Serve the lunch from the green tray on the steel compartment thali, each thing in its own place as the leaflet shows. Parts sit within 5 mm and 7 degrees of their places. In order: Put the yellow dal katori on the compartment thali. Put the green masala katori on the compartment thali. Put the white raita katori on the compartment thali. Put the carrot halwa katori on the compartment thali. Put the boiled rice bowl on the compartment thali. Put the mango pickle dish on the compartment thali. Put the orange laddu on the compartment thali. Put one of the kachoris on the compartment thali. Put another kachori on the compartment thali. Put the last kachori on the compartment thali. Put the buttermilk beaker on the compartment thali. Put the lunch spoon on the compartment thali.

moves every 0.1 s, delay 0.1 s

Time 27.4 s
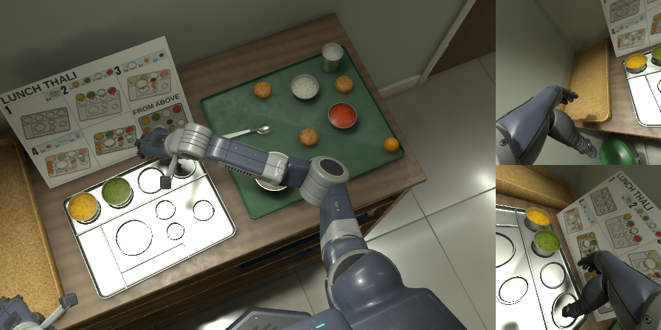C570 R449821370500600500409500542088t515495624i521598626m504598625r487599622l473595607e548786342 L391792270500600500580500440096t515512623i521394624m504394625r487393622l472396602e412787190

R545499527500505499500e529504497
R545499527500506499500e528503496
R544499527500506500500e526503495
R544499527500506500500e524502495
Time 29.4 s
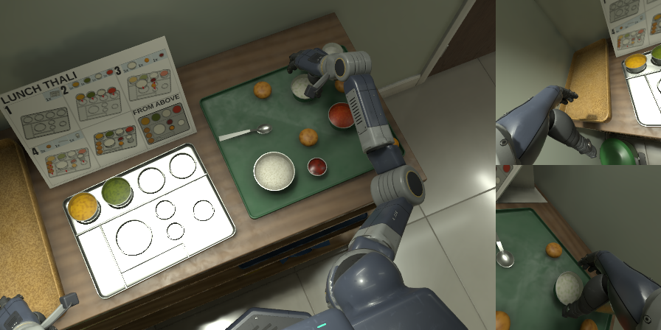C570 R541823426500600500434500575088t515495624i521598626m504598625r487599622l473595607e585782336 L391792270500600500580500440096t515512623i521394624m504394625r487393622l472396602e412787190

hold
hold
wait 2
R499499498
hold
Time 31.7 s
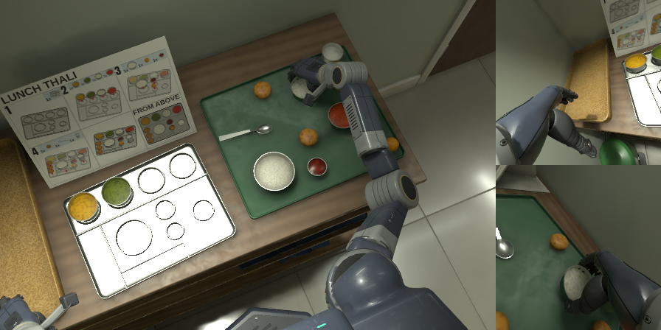C570 R541833426500600500434500575067t515506624i521587626m504588626r487586622l473586609e583786335 L391792270500600500580500440096t515512623i521394624m504394625r487393622l472396602e412787190

Rt500511500i500498500m500498499
Rt500515500i500494500m500495500
Rt500513500m500494500
R500497499t500513499i500492500m500492499r500498500l500498500
R500495499
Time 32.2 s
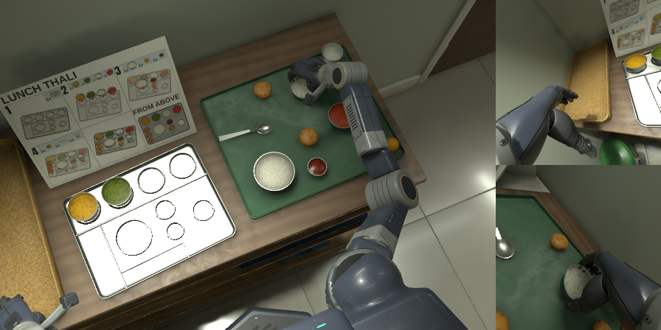C570 R541833426500600500434500575066t515508625i521589626m504589625r487585622l472587609e583786335 L391792270500600500580500440096t515512623i521394624m504394625r487393622l472396602e412787190

R499486498t500513499
R495479495
R482480487500498500500e504497500
R469486478500495500500e502501498
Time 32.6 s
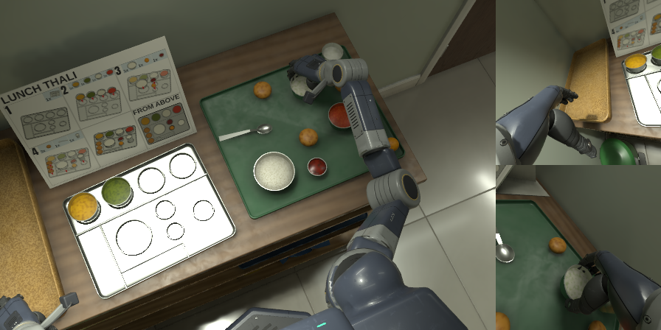C570 R540828426500600500434500575065t515508624i521588626m504588625r487584622l472585609e584785335 L391792270500600500580500440096t515512623i521394624m504394625r487393622l472396602e412787190

R461493473500494500500
R457498471500494500500
R455500470500494500500
R456499470500494500500e491506500
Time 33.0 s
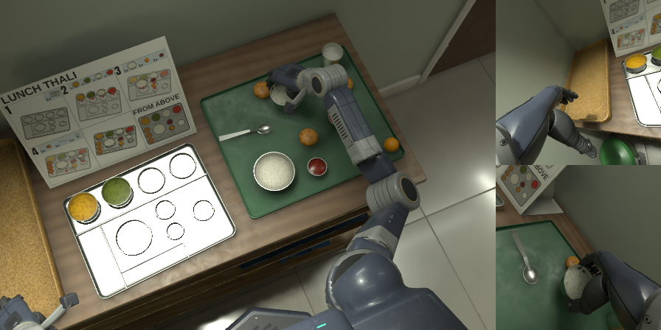C570 R524825415500600500428500569065t515508624i521588626m504588625r487584622l472585609e583788333 L391792270500600500580500440096t515512623i521394624m504394625r487393622l472396602e412787190

R457499470500494500500e490504502
R457499470499494501500e487504503
R457499470499494501500e484503504
R457499471500494500500e483502505
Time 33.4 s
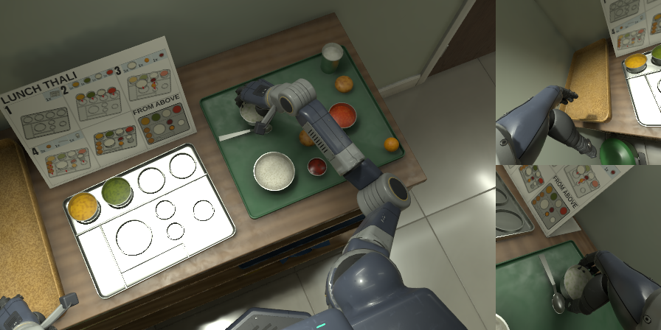C570 R506825404500600500423500563065t515508624i521588626m504588625r487584622l472585609e578790334 L391792270500600500580500440096t515512623i521394624m504394625r487393622l472396602e412787190

R456499471500494500500e481501506
R456499470500494500500e479500506
R457499470500493500500e478499506
R457499471500494501500e476499506
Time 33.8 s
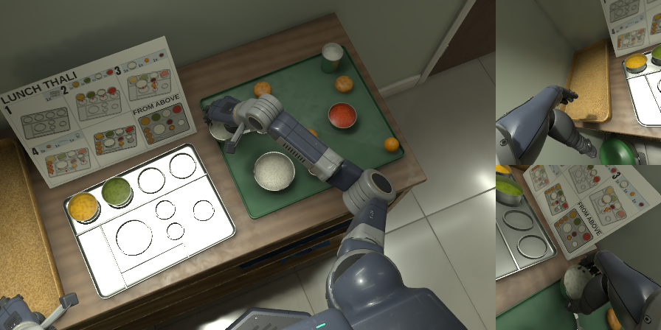C570 R484825390500600500416500555065t515508624i521588626m504588625r487584622l472585609e570791336 L391792270500600500580500440096t515512623i521394624m504394625r487393622l472396602e412787190

R457499471500494501500e474498506
R457499470500494500500e472496506
R457499470500494500500e470495506
R457498471501494501500t499514499m501493500
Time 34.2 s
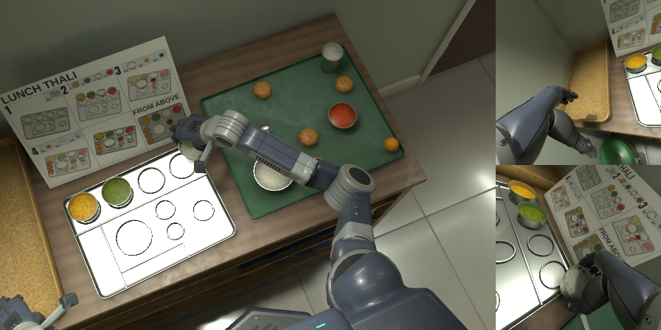C570 R464825378500600500412500547065t515508624i521588626m504588625r487584622l472585609e559790339 L391792270500600500580500440096t515512623i521394624m504394625r487393622l472396602e412787190

R458498471501494501500
R460499472500494500500
R468500477500495500500
R477501484500497501500e480494500
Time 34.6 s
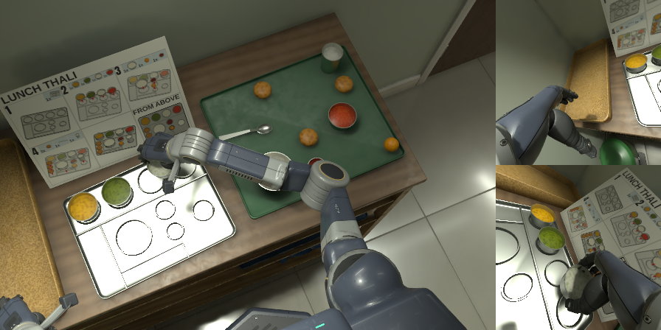C570 R445825365500600500407500538065t514508624i521588626m504589625r487584622l472585609e544788340 L391792270500600500580500440096t515512623i521394624m504394625r487393622l472396602e412787190

R487506491500498501500
R495510496
R500507498
R501502499
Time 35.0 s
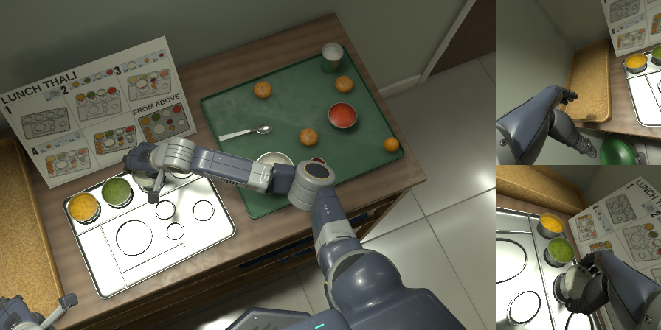C570 R437828361500600500406500535065t514508624i521588626m504589625r487584622l472585609e539787340 L391792270500600500580500440096t515512623i521394624m504394625r487393622l472396602e412787190

hold
hold
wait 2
R502499500
R503499501
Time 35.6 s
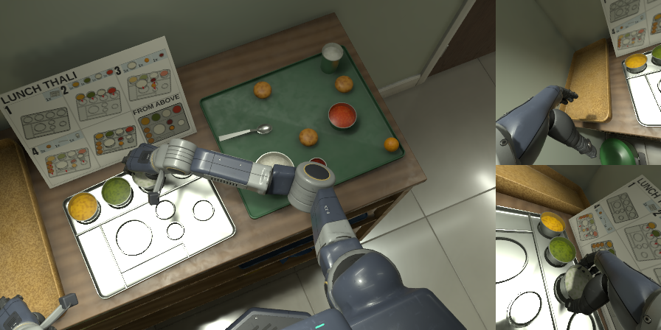C570 R437829361500600500406500535065t514508624i521588626m504589625r487584622l472585609e539787339 L391792270500600500580500440096t515512623i521394624m504394625r487393622l472396602e412787190

Rt501514499m500492499r501498499
hold
R501498499
hold
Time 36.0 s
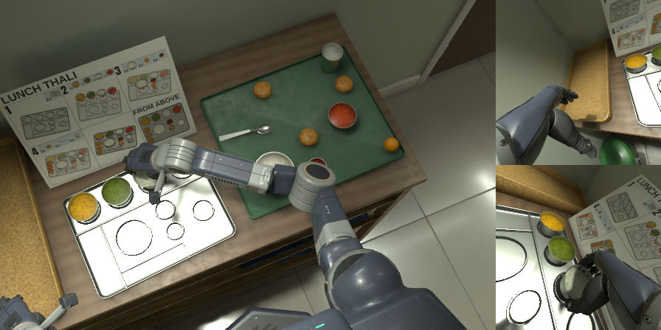C570 R438829361500600500406500535065t515508624i521588626m504588625r488584621l472585609e539788339 L391792270500600500580500440096t515512623i521394624m504394625r487393622l472396602e412787190

R501501499
R501506498
R501509498
R501508499
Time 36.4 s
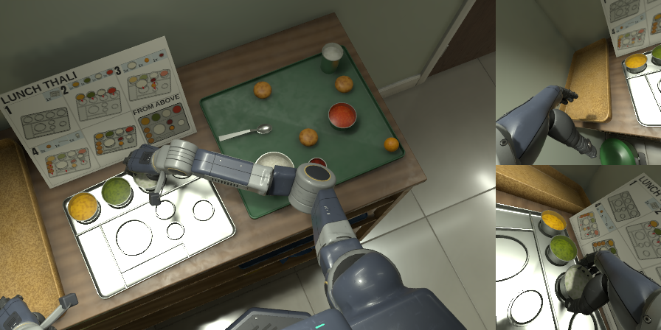C570 R438831360500600500406500535065t515508624i521588626m504588625r488583621l472585609e539788339 L391792270500600500580500440096t515512623i521394624m504394625r487393622l472396602e412787190

R501505500t500507500i500497500m500496500r500499500
Rt499500500i500499500m500499500r499500500
Rt500499500i500502500m500502500r500502500l500502500
R502499499t500498500i500503500m500503500r500503500l500503500
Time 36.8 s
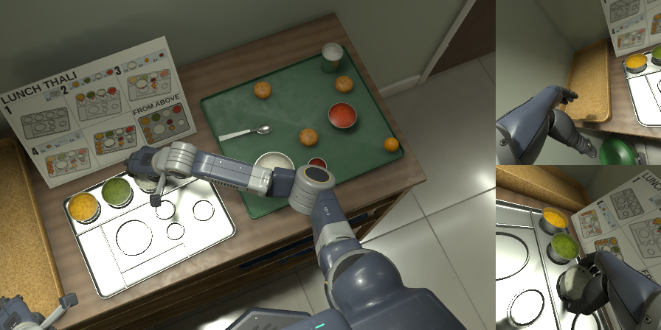C570 R437833361500600500406500535066t515507624i521588626m504589625r487584621l472585609e539789338 L391792270500600500580500440096t515512623i521394624m504394625r487393622l472396602e412787190

Rt500497500i500504500m500504500r501505500
Rt500490500i500508500m500507500r500511500l501506498
R501500500t500491500i500506500r500511500l501508497
Rt500494500
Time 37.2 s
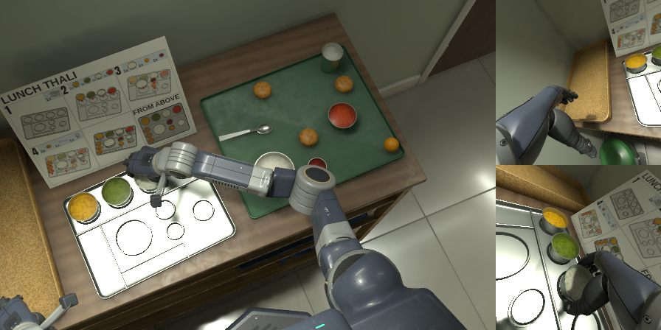C570 R438833360500600500406500535076t515502624i521593626m504593625r488590622l472589609e539789338 L391792270500600500580500440096t515512623i521394624m504394625r487393622l472396602e412787190

Rm500501500
Rl500502499
R501493499
R502483500l499502499
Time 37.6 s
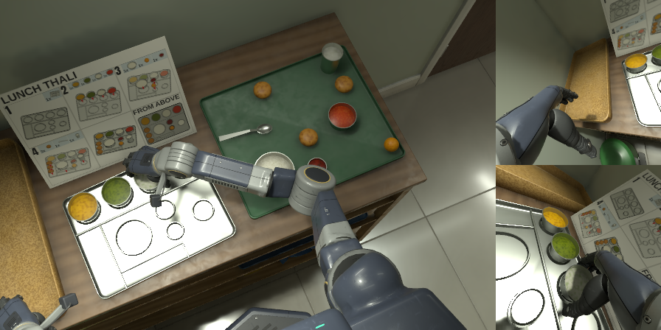C570 R438833360500600500406500535085t515496624i521596626m504597625r488597621l473596606e539789338 L391792270500600500580500440096t515512623i521394624m504394625r487393622l472396602e412787190

R509476503500501500500t500499500i500502500m500501500r500502500l499503499
R521474506
R533479511r500501500l500501500e526497506
R544490515500501500500e535502503
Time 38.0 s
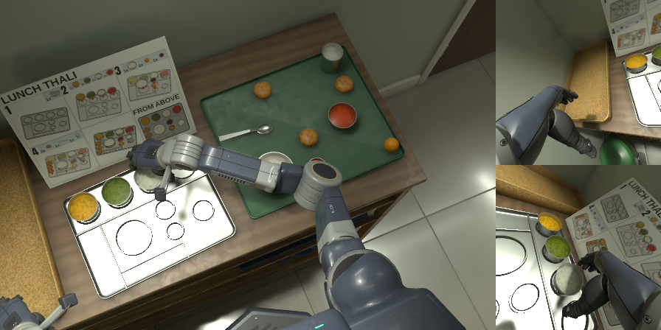C570 R444823362500600500407500536088t515495624i521598626m504598625r487599621l472599605e542787340 L391792269500600500580500440096t515512623i521394624m504394625r487393622l472396602e412787190

R550498517500502500500
R550500517
R549499517499501499500
R550499517499502499500e534505491
